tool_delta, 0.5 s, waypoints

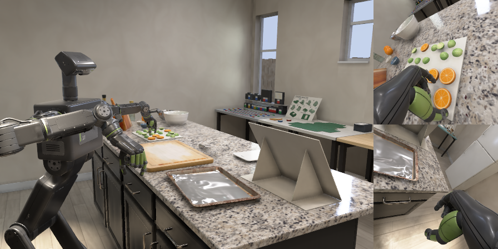R -185 364 1074, -1 100 0, 97 0 -22, 30, tips 15 15 125, 15 78 125, 7 44 74, -9 41 66, -21 39 60. L -242 476 2256, 0 100 -1, -32 -1 -95, 44, tips 15 -6 124, 15 -87 126, 6 -44 74, -10 -40 66, -21 -39 59. Base. Camera 534, 0 18 98, 100 0 0

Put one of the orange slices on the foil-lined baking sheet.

R500500500500500500499t500500500m500500499r500500500l500500499 L488498536500500500501t500500500i500500500m500500500r500500500l500500500 B500500500
